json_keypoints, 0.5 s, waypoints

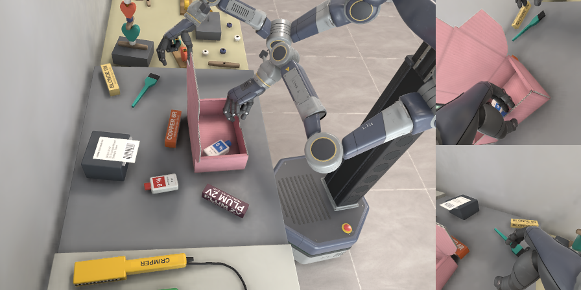R 644 -280 111, 4 52 -86, 100 -8 0, 66, tips 15 6 124, 24 87 126, 6 88 125, -10 40 66, -21 39 59. L 484 -47 69, 2 26 -97, -100 8 0, 20, tips 15 -29 125, 24 -64 126, 6 -64 126, -10 -40 66, -21 -39 59. Base. Camera 788 624 888, -21 -56 -80, -97 22 10
{"right": {"points": [639.4, -341.9, 214.0, 601.4, -276.5, 111.4, 687.2, -283.6, 111.2], "thumb": [15.1, 6.4, 124.3], "index": [23.6, 87.0, 125.6], "middle": [5.9, 87.9, 125.4], "ring": [-10.1, 40.1, 66.1], "little": [-21.0, 38.8, 59.2]}, "left": {"points": [482.1, -77.8, 185.3, 464.6, -45.3, 69.4, 504.3, -48.3, 69.4], "thumb": [15.1, -29.2, 124.6], "index": [23.9, -64.0, 125.6], "middle": [5.9, -63.9, 125.6], "ring": [-9.7, -40.1, 66.5], "little": [-21.2, -39.0, 59.2]}, "base": [0.0, 0.0, 0.000]}

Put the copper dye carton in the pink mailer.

{"right": {"points": [639.3, -342.1, 214.2, 601.1, -276.8, 111.5, 687.2, -283.9, 111.3], "thumb": [15.3, 6.1, 124.3], "index": [23.6, 87.2, 125.6], "middle": [6.0, 87.5, 125.3], "ring": [-10.2, 40.3, 65.5], "little": [-21.0, 38.8, 59.1]}, "left": {"points": [482.0, -77.3, 183.5, 470.3, -45.3, 67.6, 498.4, -47.4, 67.5], "thumb": [15.1, -34.7, 124.6], "index": [23.9, -58.5, 125.6], "middle": [5.9, -58.9, 125.6], "ring": [-9.7, -40.2, 66.8], "little": [-21.0, -39.0, 59.0]}, "base": [0.0, 0.1, 0.000]}
